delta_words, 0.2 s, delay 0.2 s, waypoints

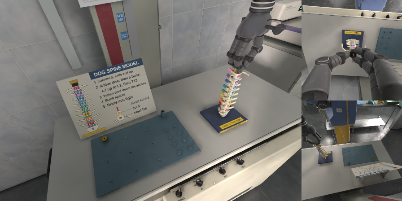R 324 308 520, 1 100 0, -92 1 -38, 9, tips 0 -17 177, 15 16 178, -15 15 178. Base. Camera 616, -6 67 74, 100 9 0

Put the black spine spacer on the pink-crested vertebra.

R down 14 cw 1 close 9t500503498i500498499m500496499 B500500500
